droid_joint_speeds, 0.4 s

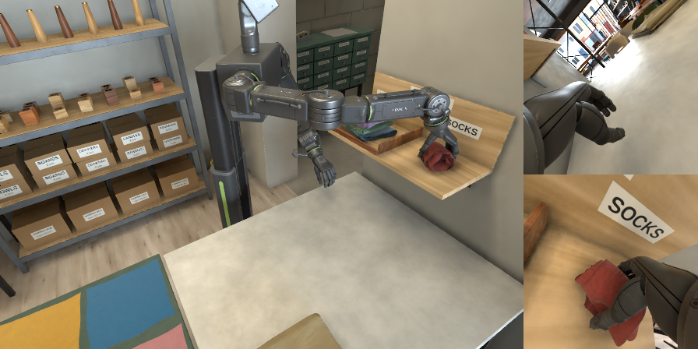R joints 92 25 -94 50 91 -64 6, 690 -182 340, -19 -6 -98, 92 33 -20, 72, tips 12 -2 105, 18 85 105, 4 79 105, -11 81 102, -23 81 89. L joints 18 27 -75 111 -6 -45 40, 342 -68 92, 18 -20 -96, -64 71 -27, 29, tips 13 -18 105, 18 -60 106, 3 -60 105, -11 -62 102, -23 -62 92. Torso joints 830. Base. Camera 451 -1122 907, -27 76 -58, 96 28 -8

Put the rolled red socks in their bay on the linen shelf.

[0.00, 0.02, -0.01, 0.04, -0.03, 0.02, 0.03, 0.00, 0.000, -0.022, -0.002, 0.000, 0.007, -0.001, -0.002, 0.035, -0.003, 0.000, 0.023, -0.002, 0.000, 0.015, -0.010, 0.00, 0.00, 0.00, 0.00, 0.00, 0.00, 0.00, 0.64, 0.000, 0.000, 0.000, 0.000, 0.000, 0.000, 0.000, 0.000, 0.000, 0.000, 0.000, 0.000, 0.000, 0.000, 0.000, 0.000, 0.000, 0.000, 0.000]
